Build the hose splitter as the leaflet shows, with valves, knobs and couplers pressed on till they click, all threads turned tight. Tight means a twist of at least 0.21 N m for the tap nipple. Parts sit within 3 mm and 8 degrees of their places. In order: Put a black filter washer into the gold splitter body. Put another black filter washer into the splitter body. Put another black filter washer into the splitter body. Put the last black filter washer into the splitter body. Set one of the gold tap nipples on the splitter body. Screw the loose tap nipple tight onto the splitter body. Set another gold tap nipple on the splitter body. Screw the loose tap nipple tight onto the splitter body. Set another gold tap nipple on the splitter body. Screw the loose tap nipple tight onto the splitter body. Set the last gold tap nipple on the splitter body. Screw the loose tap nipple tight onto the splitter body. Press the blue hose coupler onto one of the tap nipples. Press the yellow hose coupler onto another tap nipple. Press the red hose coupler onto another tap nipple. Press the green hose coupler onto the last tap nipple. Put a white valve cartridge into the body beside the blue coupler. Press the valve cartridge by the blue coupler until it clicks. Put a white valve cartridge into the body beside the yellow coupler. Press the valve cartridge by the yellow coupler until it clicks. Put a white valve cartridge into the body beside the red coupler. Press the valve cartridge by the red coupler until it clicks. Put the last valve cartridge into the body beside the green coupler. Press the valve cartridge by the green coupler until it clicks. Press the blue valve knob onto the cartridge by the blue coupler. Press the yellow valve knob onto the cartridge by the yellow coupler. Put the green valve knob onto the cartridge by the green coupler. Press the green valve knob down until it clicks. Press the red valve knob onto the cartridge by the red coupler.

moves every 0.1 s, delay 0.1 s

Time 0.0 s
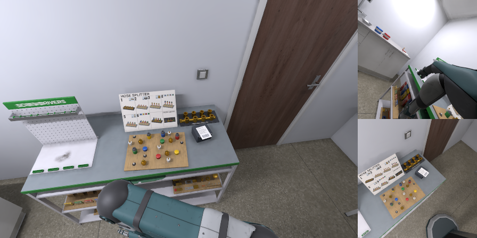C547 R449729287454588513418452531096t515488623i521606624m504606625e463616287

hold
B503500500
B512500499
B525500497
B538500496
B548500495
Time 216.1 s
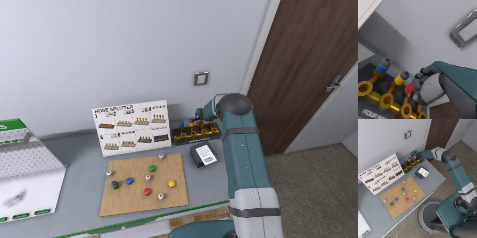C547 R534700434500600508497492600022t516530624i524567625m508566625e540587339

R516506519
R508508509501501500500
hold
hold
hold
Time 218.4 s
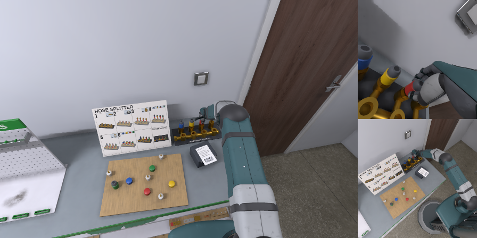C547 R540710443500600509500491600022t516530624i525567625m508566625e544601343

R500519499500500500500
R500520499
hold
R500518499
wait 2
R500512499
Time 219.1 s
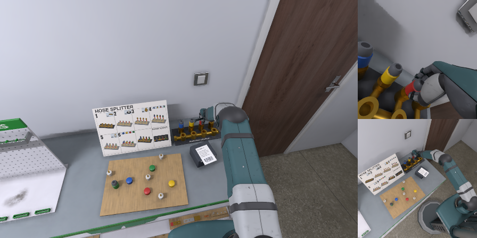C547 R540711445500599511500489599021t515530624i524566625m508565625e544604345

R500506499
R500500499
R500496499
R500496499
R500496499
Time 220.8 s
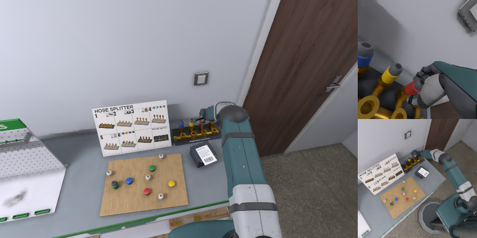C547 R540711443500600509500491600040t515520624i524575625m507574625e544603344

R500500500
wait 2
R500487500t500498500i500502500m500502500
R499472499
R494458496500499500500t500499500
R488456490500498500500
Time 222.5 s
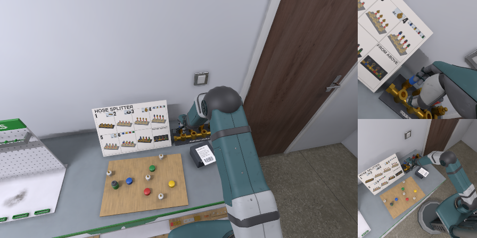C547 R505697413498600509477491597041t515519624i524575625m506575625e527576331

R456507464500491501500
R456507464500490500500
R455507464499490500500
R455507465499490500500
R456507465500490500500
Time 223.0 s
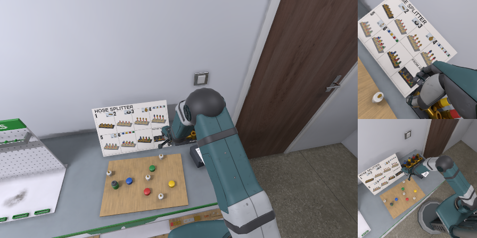C547 R482701395497600508461491592041t515519624i524575625m506575625e515574326

R456508464500489500500
R456507463500489500500
R455507463499489501500
R456507464499490501500
R456507464500489500500
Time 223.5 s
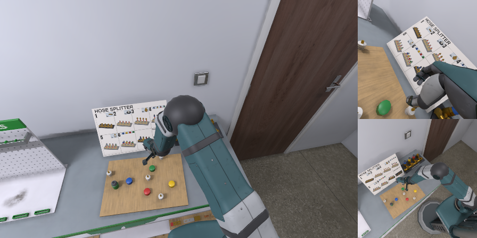C547 R460705377496600507444491582041t515519624i524575625m506575625e503575320

R456507464500489500500
R456507463500489500500
R456507463500489501500
R456507463500489501500
R456507463499490500500
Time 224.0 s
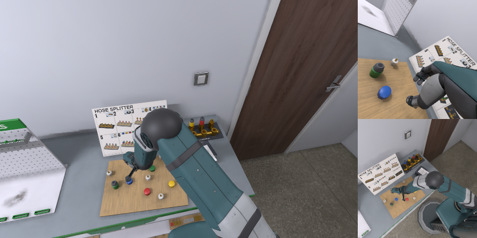C547 R438708359494600507429491570041t515519624i524575625m506575625e490578312

R458506465499490500500
R465505470500492500500
R474504477500494501500
R485502487500497501500
R494501494
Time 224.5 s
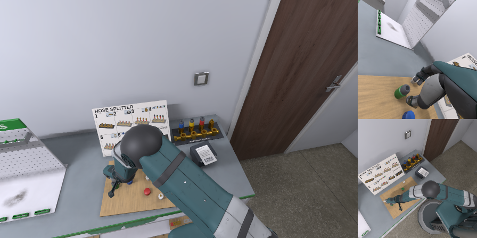C547 R419712344493600505419492558041t515519624i524575625m506575625e481583305

hold
hold
hold
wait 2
R501508500
R502516501
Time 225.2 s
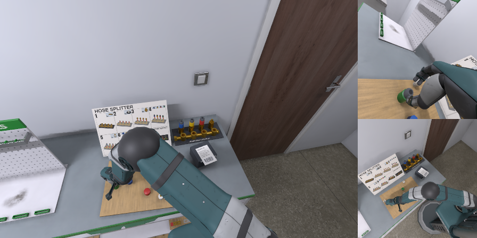C547 R418712342493600505418491557041t515519624i524575625m506575625e480583304

R502523501
R503525500
R502522500
R501516500
R501509500
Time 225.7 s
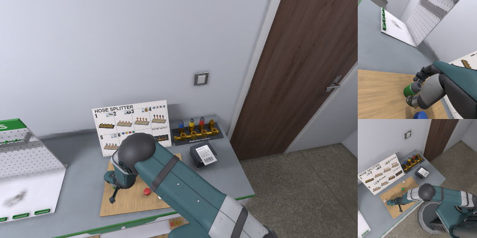C547 R418722342493600505418491557041t515519624i524575625m506575625e477592306

hold
hold
R500499500
Rt500505500i500496500m500495500
hold
Ri500495500m500495500
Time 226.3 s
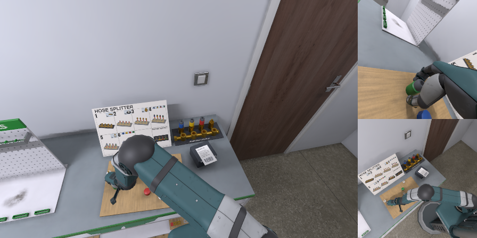C547 R419725342493600505418491557037t515521624i524573625m506573625e477594306

Rt500504500i500496500m500495500
Ri500496500m500495500
Rt500503500i500496500m500495500
Rt500499500i500496500m500499499
Ri500501500m500499499
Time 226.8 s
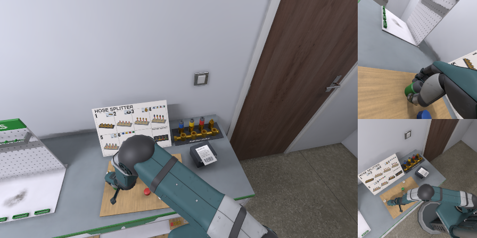C547 R419725342493600505418491557027t515525624i524567625m506567626e477594306

Rt501516496i499494498m500492497
Rt503532489i498487495m499485494
Rt504536485i498482494m499482492
Rt504535485
Ri497482494m499482492
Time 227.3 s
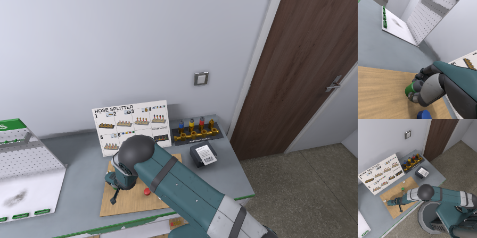C547 R419725342493600505418491557022t515528623i524566625m506565625e477594306

Rt503527490i497485496m500485494
hold
R500497500i498485495
R500485501t502527490
R503473503500501500500
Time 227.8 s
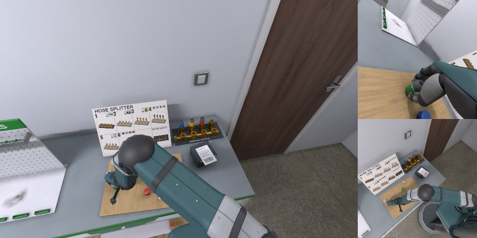C547 R419724342493600505418491557023t516528624i524566625m507566625e477594306

R517469512500504500500
R531473522500507500500
R540481530500509500500
R544489533500510499500t503531487i497484494m499483493
R546492534500511499500t504535485i497482494m499481492
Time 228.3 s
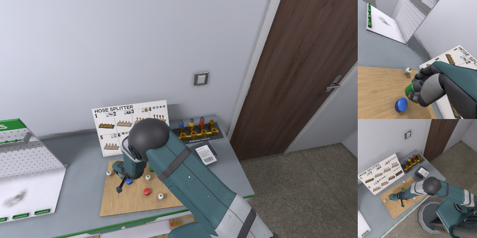C547 R431711352493600506425491565022t515528624i525565625m507565625e485581309

R546492535500511500500t505539482i496480493m499480491
R547492536500512500500t504535485i496482494m499482492
R548492536500512500500t504534485
R547492536500511499500t504533486i497482494
R547492535500511499500t505537483i497480492m498481491
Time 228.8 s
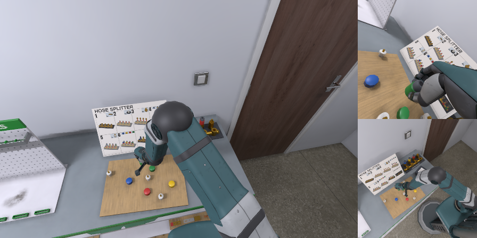C547 R455707369494600507440491579022t515528624i524566625m507565625e498576317

R548492535500512500500t505538482i497479492m498480491
R548491536500512500500
R548492536500511500500
R547492535500511499500t504534485i497482493m500482492
R547492535501511500500t504538482i496479492m500480491
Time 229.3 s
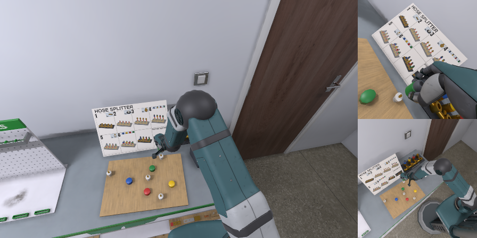C547 R478703387496600507457492590021t516529623i524565625m505565625e511573324

R548492536501511500500
R548492535500510499500t504534485i497481493m501482492
R548492535500510499500i498482493
R548491535500510500500i498481493
R548492534500510500500t504538482i497479492m499480491
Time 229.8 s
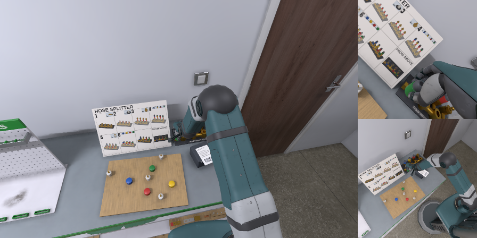C547 R504698407498600508477492597022t516528624i525565625m507565625e527574330

R548492534501509500500
R547492534501509500500t503534485i496482493m498482492
R547491535500509500500t504538482i495480492m498480490
R548491534500509500500
R548492534500508500500
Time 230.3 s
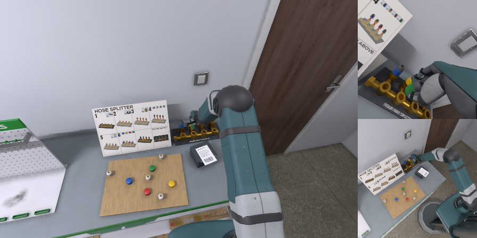C547 R526695423499600508492492599021t515529624i525565625m505565625e536577333

R547492534501508499500
R547492534501507499500
R546494533501507500500
R541505530500506500500
R534518524500505500500
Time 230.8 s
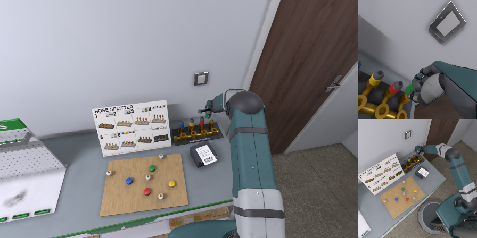C547 R549691440500600508505492599021t515529624i524565625m505565625e547585338

R521526515
R510526506
R503517501
R501507499501500500500t503532487i497483494m501484493
R500501499t502527490i497485495m501486495
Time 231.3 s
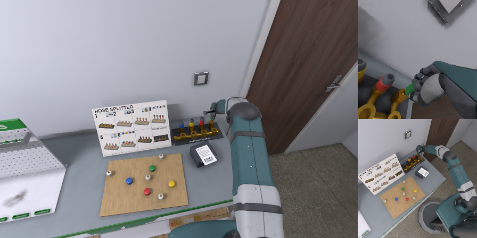C547 R557702446501600508509492599021t515529624i524565625m505565625e551599342

hold
Rm500486494
hold
hold
hold
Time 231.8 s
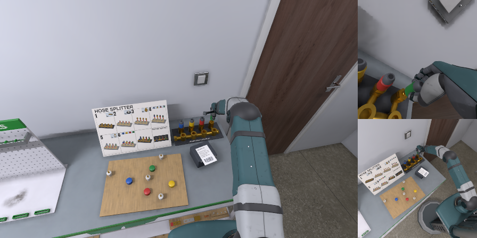C547 R557702446501600509509491599022t515528624i524565625m507565625e551598342

R500505503
R500510506
R500513504
R500511501
R500509500
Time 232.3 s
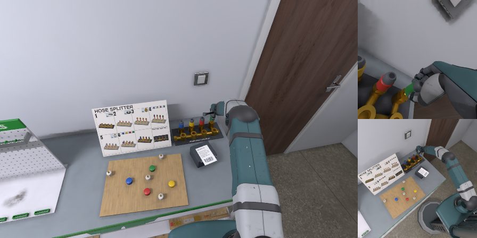C547 R557706447501600508509492599022t515528624i524565625m507565625e551603343

R500508500
hold
hold
hold
hold
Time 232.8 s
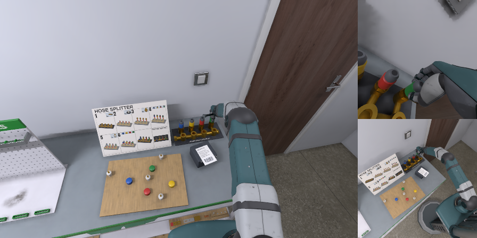C547 R557708447501600509509491599022t515528624i524565625m507565625e551605344

R500500500
R500505500
R500512500
R500517500
R500518500
R500521500t503532487i497484494m499485494
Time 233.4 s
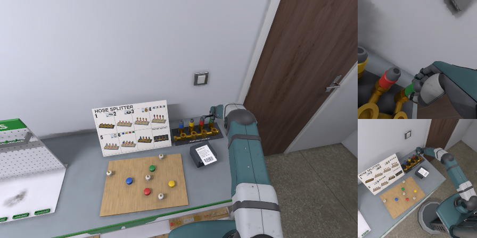C547 R557711448501600509509490599022t515528624i524565625m507565625e551609345

Rt505536484i497483494m499482492
R500519499t505540481i497482493m499481491
hold
Ri496483494
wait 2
R500512500
R500506500
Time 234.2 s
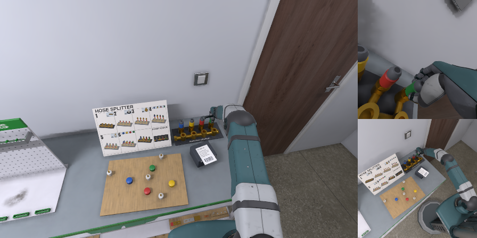C547 R557711449501599510509490599022t515528623i524564624m506564624e551609346

R500501500
R500496500
R500496500
R500496500
hold
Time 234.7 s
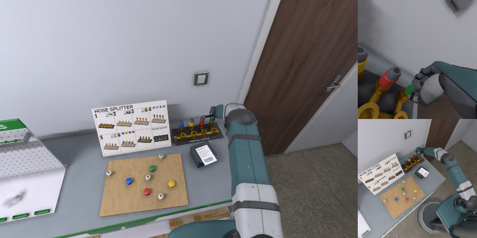C547 R557711447501600508509492599022t515528623i524565625m507565625e551607344

hold
R500499500t502521493i498490497m499490496
R500501500t500501500i500500501m500499500
Rt500498500i500502500m500502500
Rt500497500i500504500m501504500
R500502499t500494500i500507500m501507500
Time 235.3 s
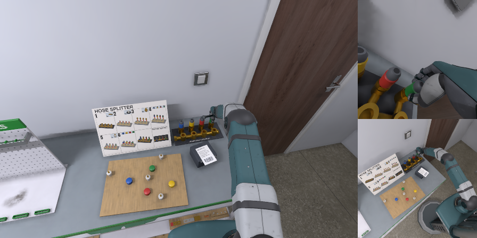C547 R557711447501600509509491599027t515525624i524567625m506566625e551607344

Ri500508500m500508500
Rt501496500i500503500m500504500
Rt501499500
Rt501501500
R501501500
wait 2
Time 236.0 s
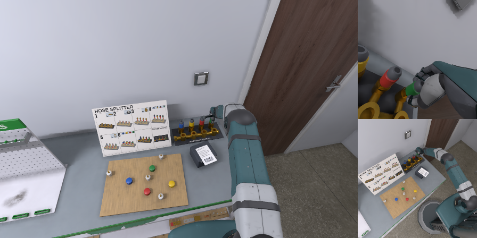C547 R557711447501600509509491599037t515521624i524572625m507573625e551608344

hold
R500490500
R500479500
R500468500
R500465499
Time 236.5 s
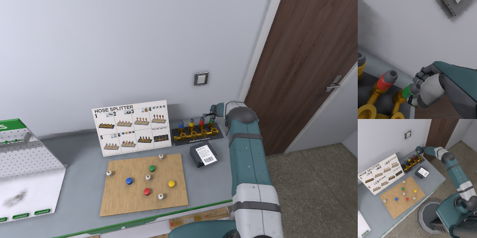C547 R557706447501600509509491599037t515521624i524572625m507573625e551604343

R500468500
R500476500
R500488500
R500496500
hold
